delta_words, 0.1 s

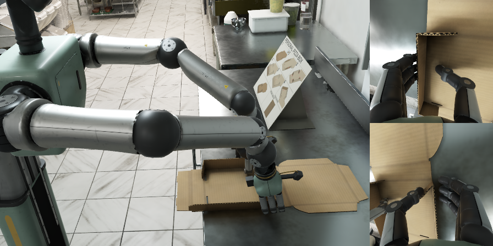R 212 773 841, 22 94 26, -1 27 -96, 32, tips 0 -25 145, 23 24 146, 0 24 146, -23 23 146. L 164 791 1038, 1 97 23, 1 23 -97, 26, tips 0 17 141, 23 -27 147, 0 -27 147, -23 -27 147. Base. Camera 812, -3 50 86, 100 6 0

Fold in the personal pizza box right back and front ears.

R left 15 down 3 near 14 tipaway 0 open 1t500500500i500499500m500500500r500499500 L left 1 down 7 near 1 tipaway 0 open 6t500508503i500502500m500503499r500501500 B500500500
